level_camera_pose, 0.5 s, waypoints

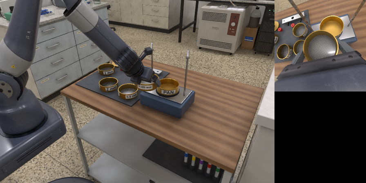R 22 466 791, 34 75 57, 85 2 -53, 103. Base. Camera 628, -2 55 84, 100 4 0
R505617448534575557585502447103 B500500500

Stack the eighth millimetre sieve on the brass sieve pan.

R520616445537575554582501442093
